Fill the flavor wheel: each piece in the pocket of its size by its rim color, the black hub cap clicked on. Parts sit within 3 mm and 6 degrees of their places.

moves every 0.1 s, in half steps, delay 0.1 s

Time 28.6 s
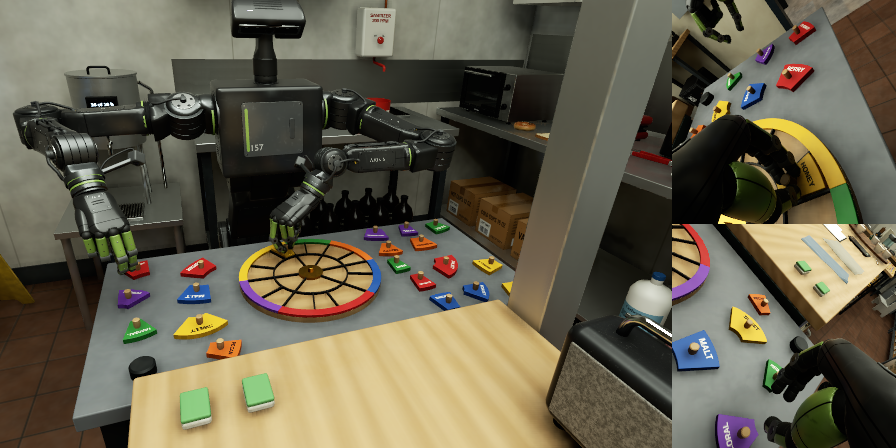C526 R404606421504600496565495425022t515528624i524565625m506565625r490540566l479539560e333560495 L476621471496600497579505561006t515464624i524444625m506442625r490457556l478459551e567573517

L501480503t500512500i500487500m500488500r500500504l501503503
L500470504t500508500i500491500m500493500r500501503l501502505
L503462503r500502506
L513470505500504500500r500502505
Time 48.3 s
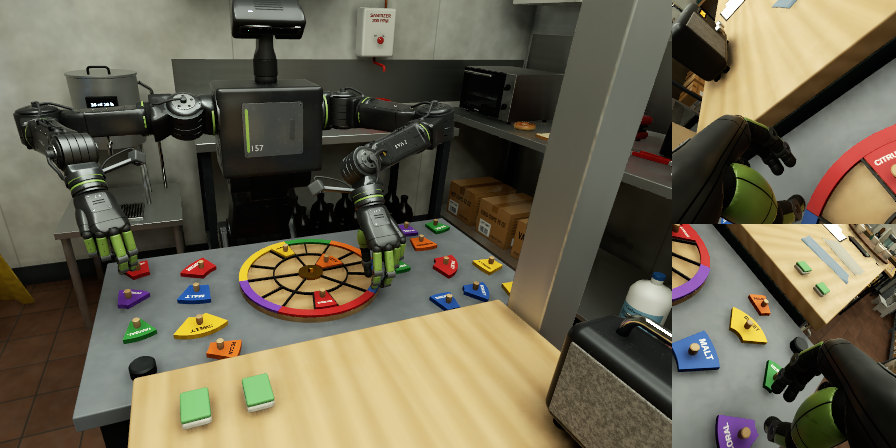C526 R404606422504600496565495425022t515528624i524565625m506565625r490540566l479539560e333560495 L527613427503600496462505592028t516475624i524432625m506431625r490459566l478461559e563555511

L613498506e541498550
L613498506498502499500e536500548
L607498506
L598498507500502500500
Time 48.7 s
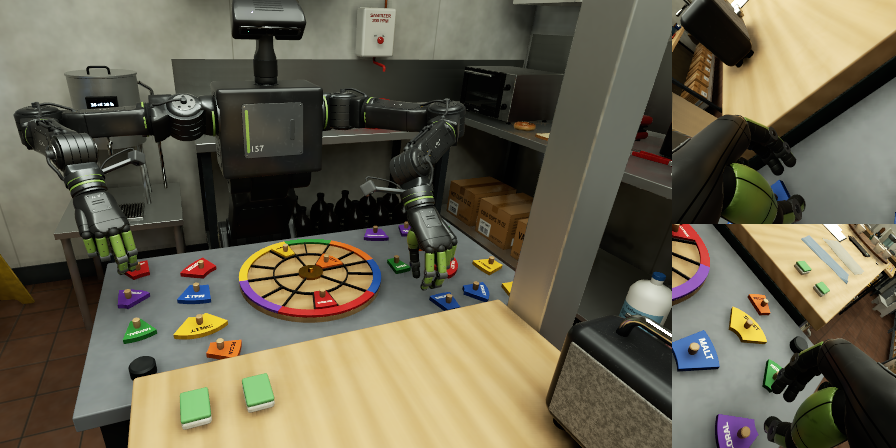C526 R404606422503600496565495425022t515528624i524565625m506565625r490540566l479539560e333560495 L552613428502600495463505593028t516475624i524432625m506431625r490459566l478461559e573555522

L569498505499502502500
L539502504
L518500503
L509498504
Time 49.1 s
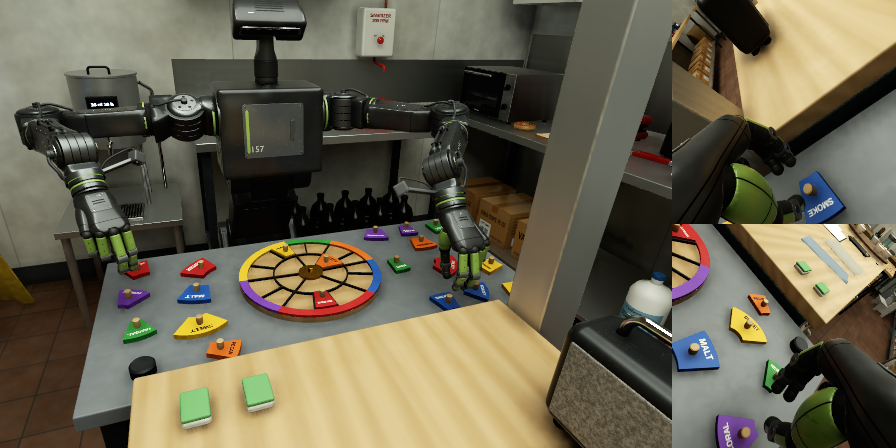C526 R404606422503600496565495424022t515528624i524565625m506565625r490540566l479539560e333561495 L565613429501600495464505593028t515475624i524432625m506431625r490459566l478461559e576557527

hold
hold
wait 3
L497498501
hold
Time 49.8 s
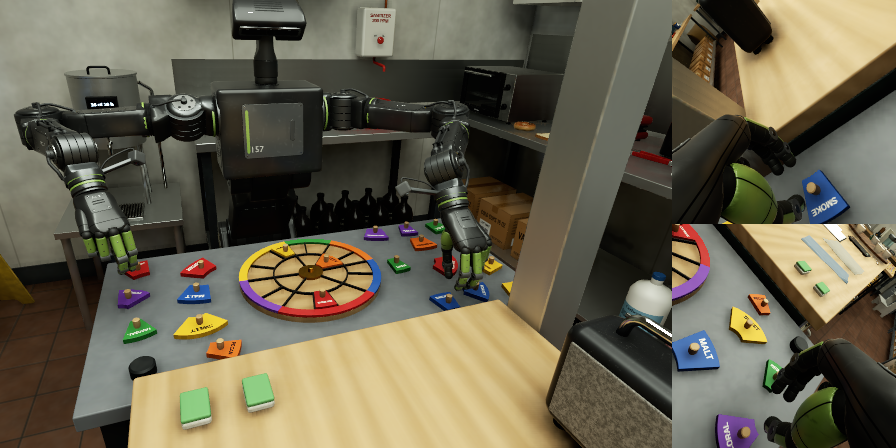C526 R404606422503600496565495425022t515528624i524565625m506565625r490540566l479539560e333561495 L565613429502600495464505593028t515475624i524432625m506431625r490459566l478461559e577557528

hold
hold
L497516501t500496500i499503500m500504500
L493534502
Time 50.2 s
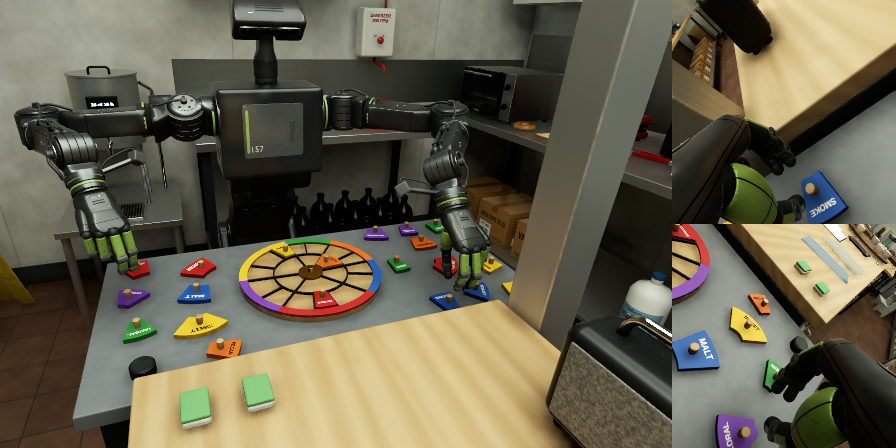C526 R404606422503600496565495425022t515528624i524565625m506565625r490540566l479539560e333561495 L565613429502600495464505593028t515475624i524432625m506431625r490459566l478461559e577557528

L493540502i500503500m500504500
L496536500t499497500i500503500m500504500
L497526501t499497500i500503500m500504500e497506497
L499514502i500503500m500504500
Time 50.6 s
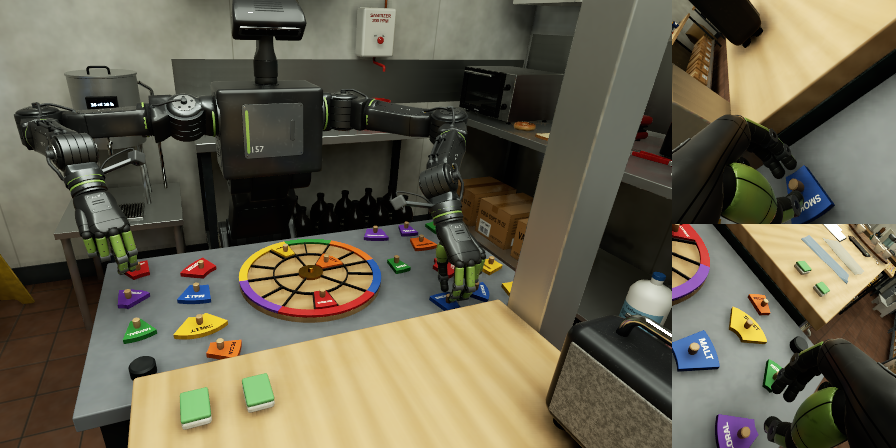C526 R404606422503600496565495425022t515528624i524565625m506565625r490540566l479539560e333561495 L563621428502600495464505593020t515471624i524435625m506436625r490459566l478461559e576561527

Lt500497500i500503500m500504500
Lt500497500i500504500m500504500
L499498502t500497500m500504500
Lt500497500i500504500m500505500
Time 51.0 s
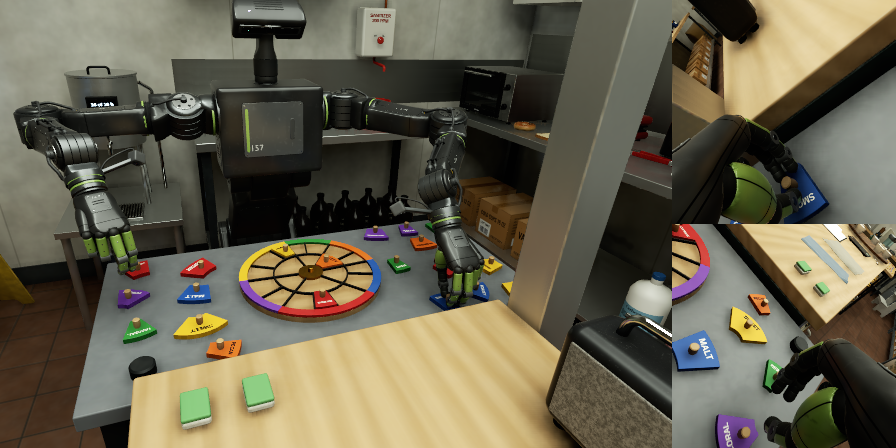C526 R404606422504600496565495425022t515528624i524565625m506565625r490540566l479539560e333560495 L563624428502600495464505593011t515467624i524440625m506442625r490459566l478461559e576561526

Lt500497500i500504500m500505500
L501498503t500501500m501500500
Li500504500
Lt500497499i499500500m500502499
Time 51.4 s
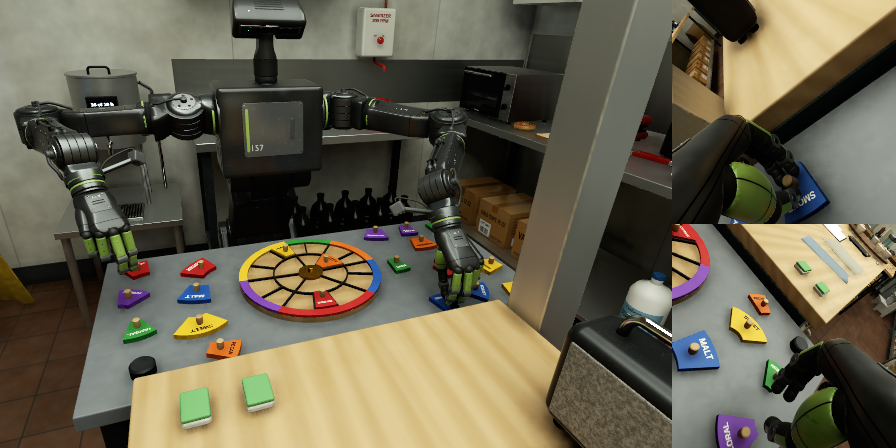C526 R404606422503600496565495425022t515528624i524565625m506565625r490540566l479539560e333560495 L563624428502600495464505593007t515466624i524443625m506445626r490459566l478461559e575561526

L501496503t501491498i499501499m499505498r500500498l501500499
L501484503t501493499m499504499r500500497l501500497
L499468504500502500500t501494498i500502499
L493460506500508500500t500494498i500504499m500503499r500500497
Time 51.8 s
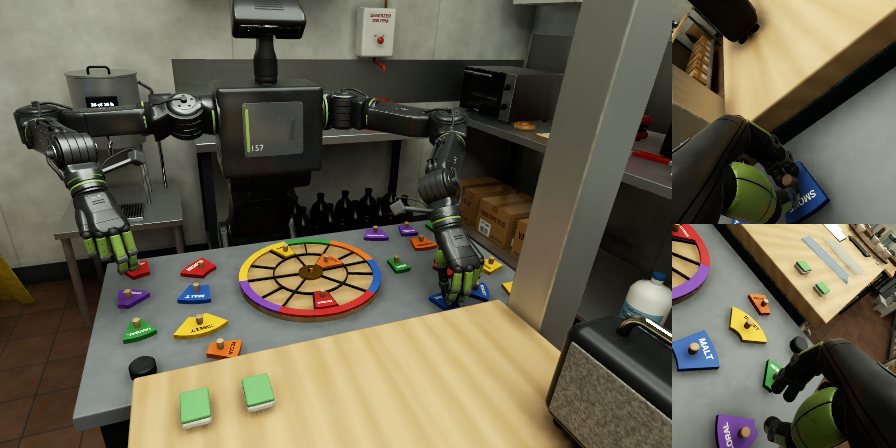C526 R404606422503600496565495425022t515528624i524565625m506565625r490540566l479539560e333560495 L563622428502600495464505593005t515464624i523443625m506446625r490459565l479461558e576561526

L485458511500516500500r500500497l500500498
L471460521500532500500l501499498
L457464529500548500500r500500497l501499498
L451478535500558500500l500499498
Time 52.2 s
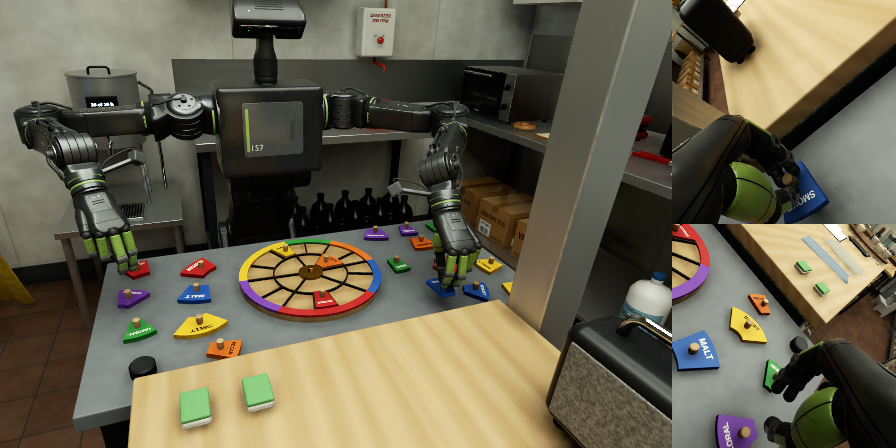C526 R404606422504600496565495425022t515528624i524565625m506565625r490540566l479539560e333560495 L559614431501600495477505597004t515464624i524443625m506446625r490460561l479461555e577557529

L445490537499560502500t500493498i499505498m500503499r500499497l500500498e512496526
L444498536499560502500t500492497l500500498
L444498535499562502500t500490497i498506498m500504498r500499498l500499498
L444500536500562500500r500499498
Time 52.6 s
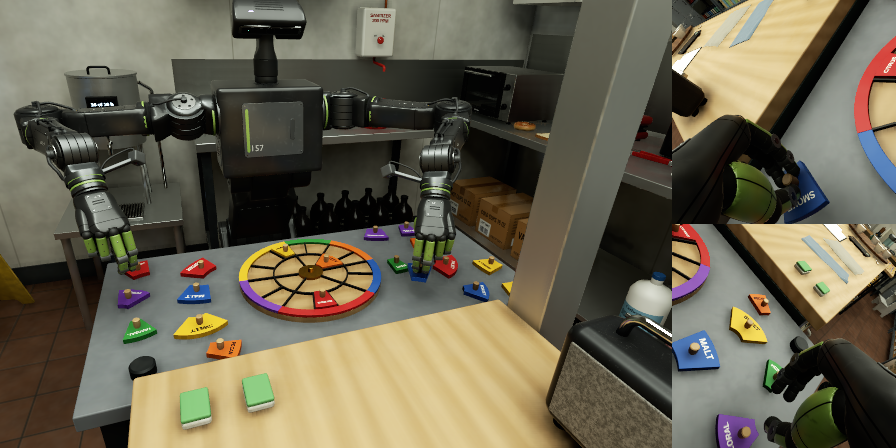C526 R404606422503600496565495425022t515528624i524565625m506565625r490540566l479539560e333560495 L546611439499600495527505596003t515463623i524443625m506447625r490459558l479460552e580558535

L444498536500562500500
L444498536502562501500r499499499l500499499
L445498537501562503500
L444498535499562502500
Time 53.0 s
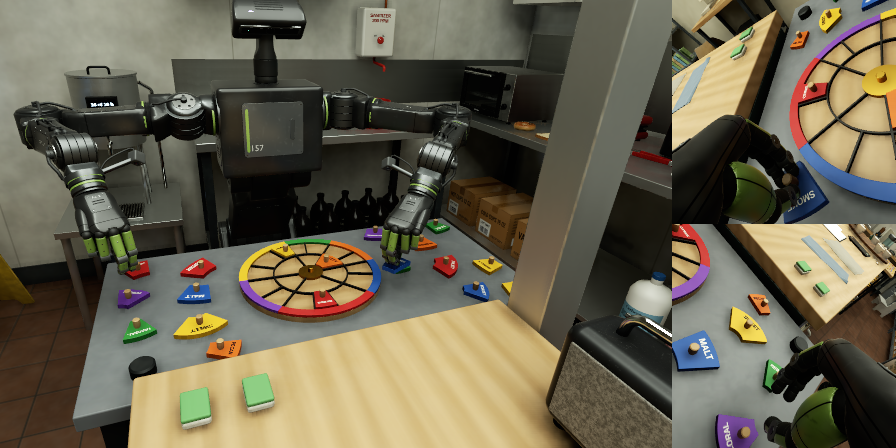C526 R404606422503600496565495425022t515528624i524565625m506565625r490540566l479539560e333560495 L535611445497600496563505578003t515463624i523443625m506447625r490458557l478459551e580560535

L446498535500562500500e486510474
L447498533500558500500e483508470
L452498531500552500500e483506470
L464504523503540493500
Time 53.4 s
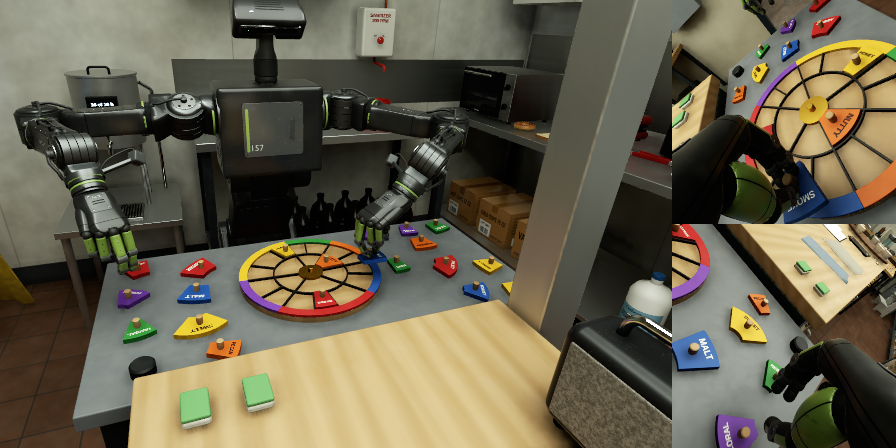C526 R404606422503600496565495425022t515528624i524565625m506565625r490540566l479539560e333560495 L523611453495600498591505542003t515463624i523443625m506447625r490458556l478458551e577563530

L477510515506524485500
L488514508504510482500
L496522505504504482500
L499520502503500486500
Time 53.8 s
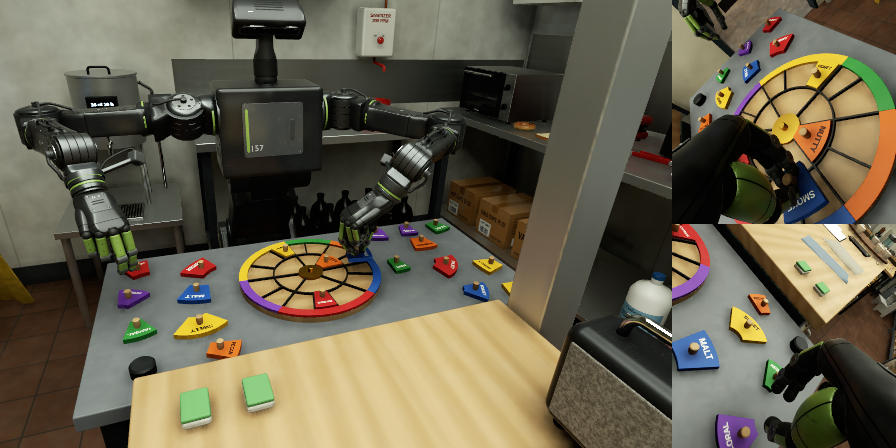C526 R404606422504600496565495425022t515528624i524565625m506565625r490540566l479539560e333560495 L517614456504600501597496522003t515463624i523443625m506447625r490458556l478458551e574562524

L502514501502500490500
L501506503500500496500
hold
hold
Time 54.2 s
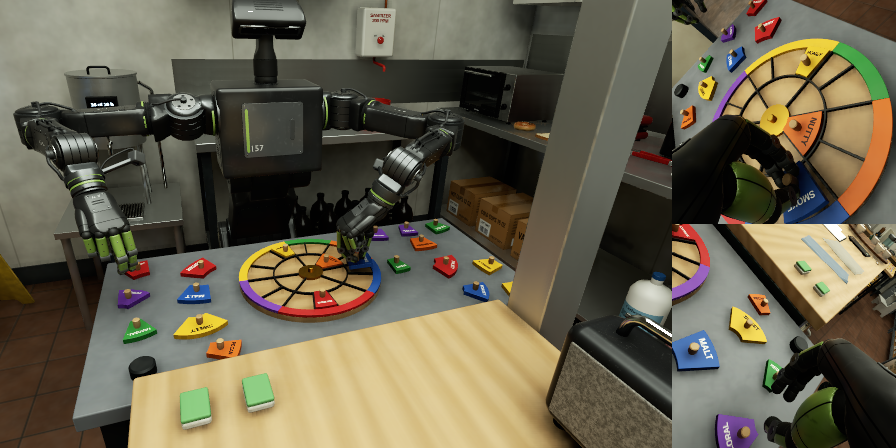C526 R404606421503600496565495425022t515528624i524565625m506565625r490540566l479539560e333560495 L517617456512599503597488522003t515463624i523443625m506447625r490458556l478458551e572562521

hold
L505502504499498502500
L509506505
L507508505499498502500
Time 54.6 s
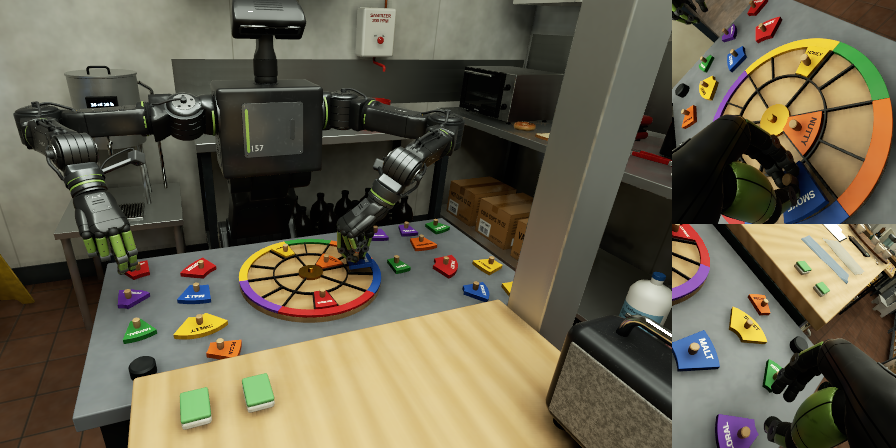C526 R404606422504600496565495425022t515528624i524565625m506565625r490540566l479539560e333560495 L518618456511599503597489523003t515463624i523443625m506447625r490458556l478458551e573563522

L503508503
L497506501t500492497i499507497r500499499
L492502499
L489498500
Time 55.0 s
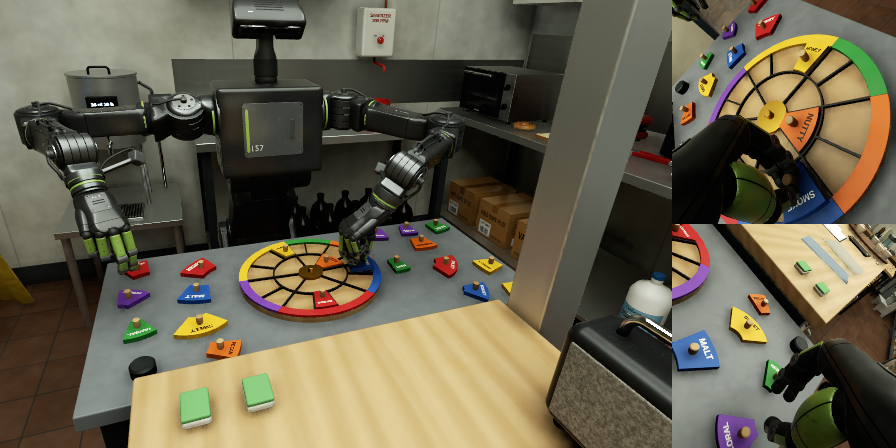C526 R404606422503600496565495425022t515528624i524565625m506565625r490540566l479539560e333560495 L518619456510599503597489523003t515463624i523443625m506447625r490458556l478458551e573564523

L491498501499500502500
L499502502497502514500
L507506505495502526500i499505498m500502499
L509508504493500525500
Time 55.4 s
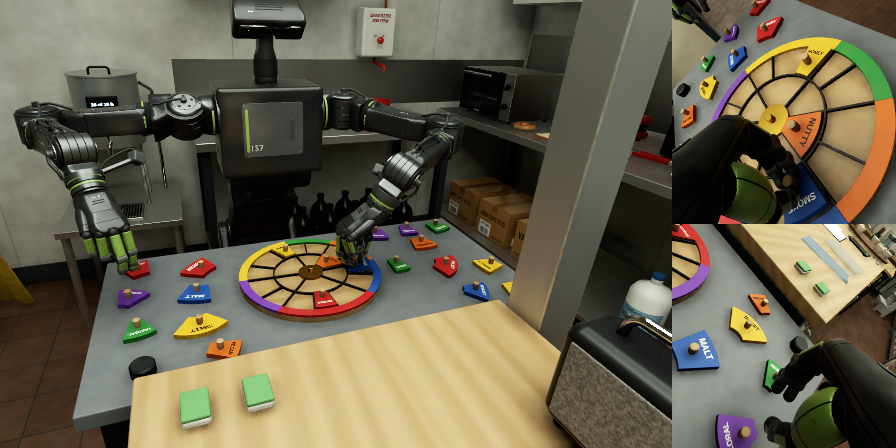C526 R404606422504600496565495425022t515528624i524565625m506565625r490540566l479539560e333560495 L516620456507600502597493523003t515465624i524445624m506448624r490457556l478458551e573565523

L509506504496498518500t500489497i499504499m500501500
hold
L501500503499500502500
hold
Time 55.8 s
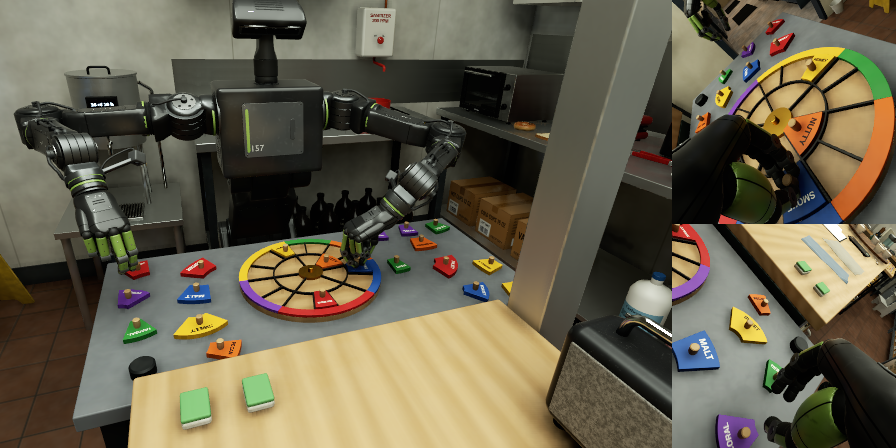C526 R404606422503600496565495425022t515528624i524565625m506565625r490540566l479539560e333560495 L518621456494600499597507524003t515464624i524444625m506447625r490457556l478458551e575570527

hold
Lt500495499i499503499m500501500
Lt500501500i500501500m500501500
L499498502t500502500i500498500m500498500
L501496503t500504500i500496500m500495500
L501490503t500510500i501489500m500484500r500501502l500501501e501488498
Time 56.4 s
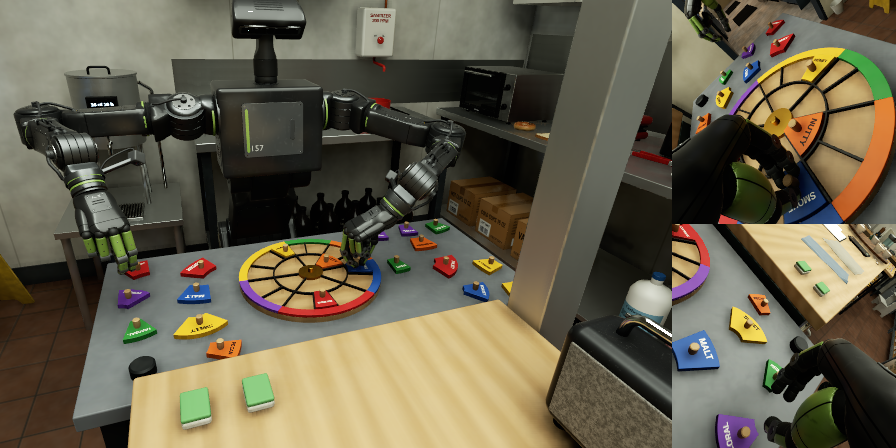C526 R404606422504600496565495425022t515528624i524565625m506565625r490540566l479539560e333560495 L517621456493600499597507523005t515466624i524443625m506447625r490457556l478458551e575570527

L501480503t500511500i500489500m500484500r500503503l501503503
L501468503t500506500i500493500m500490500r500501505l500501504
L503462503500502500500r500501503l500501503
L512470507500508500500r500499505l501501506
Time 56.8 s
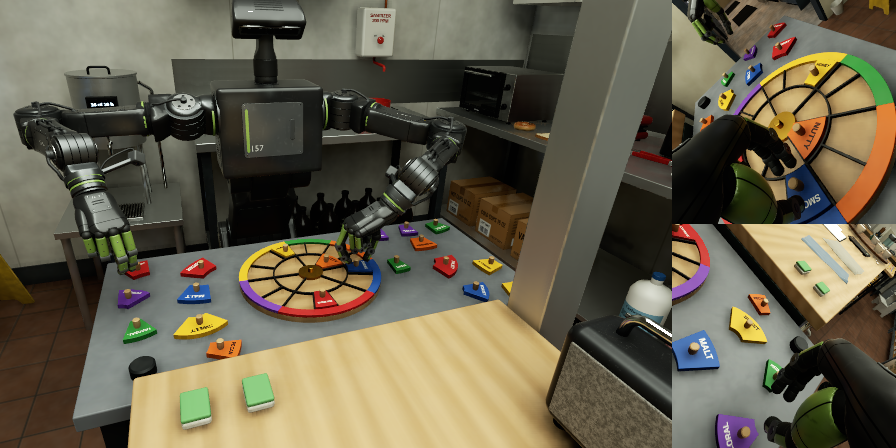C526 R404606422504600496565495425022t515528624i524565625m506565625r490540566l479539560e333560495 L517617456494600499597507523029t515476624i524432625m506431625r490459559l478460553e576567527

L527484512500518500500r500501505
L550494521500534500500r500501505
L570498529500548500500
L579498534501554498500e496494492
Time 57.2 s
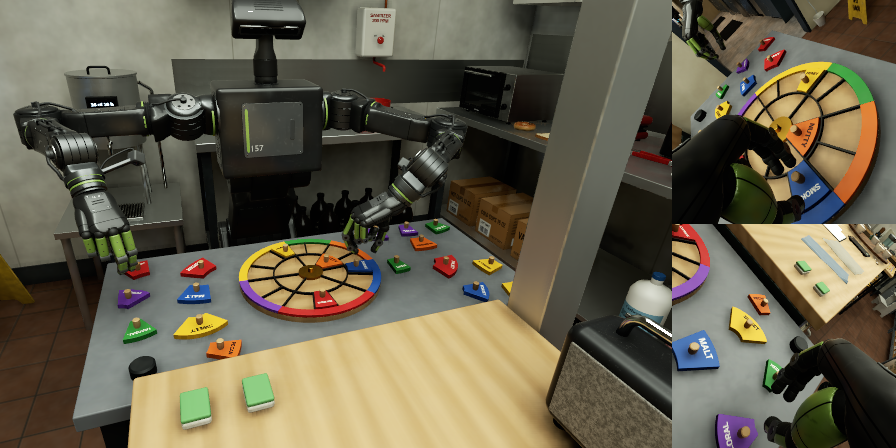C526 R404606422504600496565495425022t515528624i524565625m506565625r490540566l479539560e333560495 L523613459494600499599506509028t515475624i524432625m506432625r490460565l479461559e576566527

L575498533501554498500
L554498522500540500500
L531500514500524500500
L516500508501512498500
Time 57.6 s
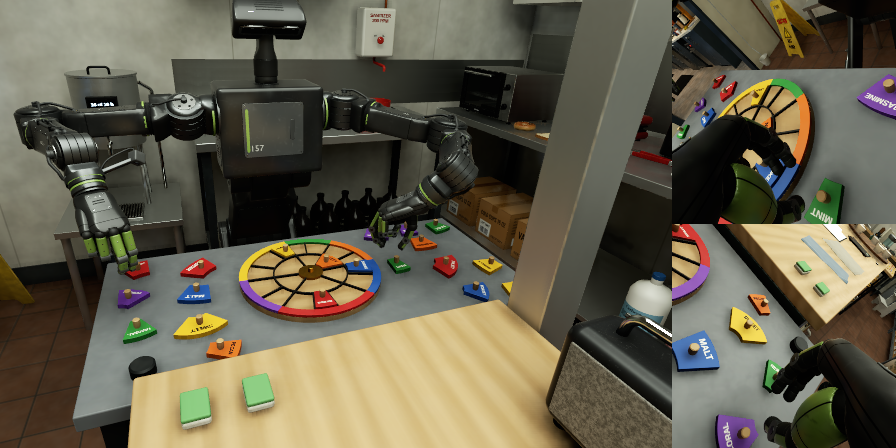C526 R404606422503600496565495425022t515528624i524565625m506565625r490540566l479539560e333560495 L538613465494600501596506473028t515475624i524432625m506432625r490460566l479461559e575566526

L509500505501506498500
hold
L501500503
hold
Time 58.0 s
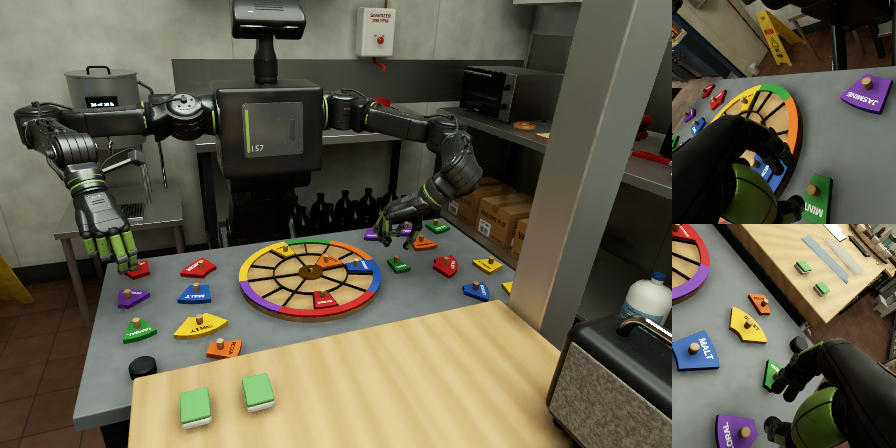C526 R404606422503600496565495425022t515528624i524565625m506565625r490540566l479539560e333560495 L541613466495600502594506467028t515475624i524432625m506432625r490460566l479461559e575566526

hold
L502516507t500496500i500504500m500504500
L505534510
L505540508t500496500i500504500m500504500
L504536506t500496500i500504500m500504500
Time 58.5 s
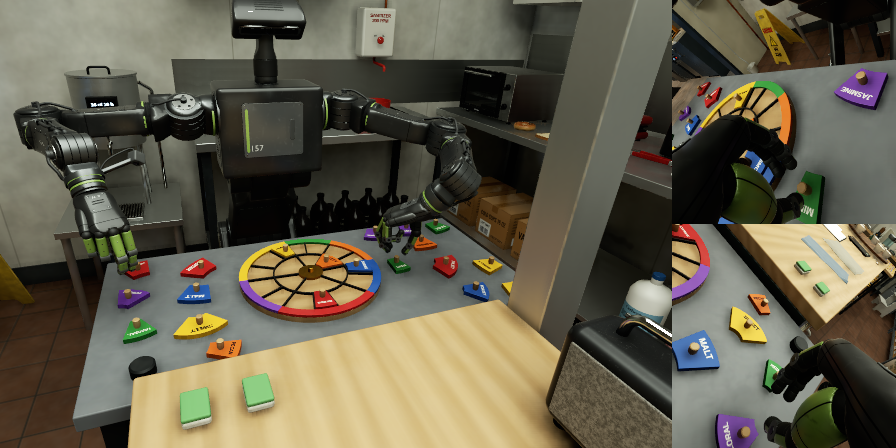C526 R404606422504600496565495425022t515528624i524565625m506565625r490540566l479539560e333560495 L541618467495600502594506467021t515472624i524435625m506435625r490460566l479461559e575568526

L502526505i500504500m500504500
L501514503t500497500i500504500m500504500
Lt500497500i500504500m500504500
Lt500496500i500504500m500504500
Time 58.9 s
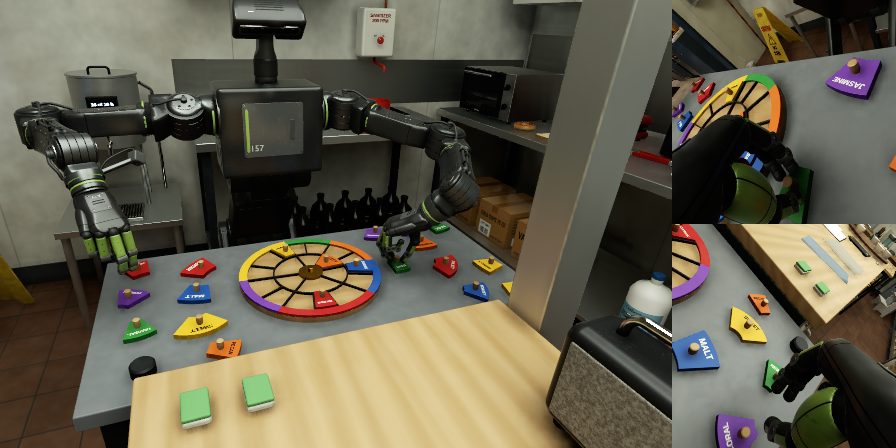C526 R404606422503600496565495425022t515528624i524565625m506565625r490540566l479539560e333560495 L541624467495600502594506467013t515468624i524440625m506440625r490460566l479461559e575571527

Li500504500m500504500
Lt500496500i500505500m500505500
Lt500496500i500505500m500505500
Lt500499500i499502500m500501500
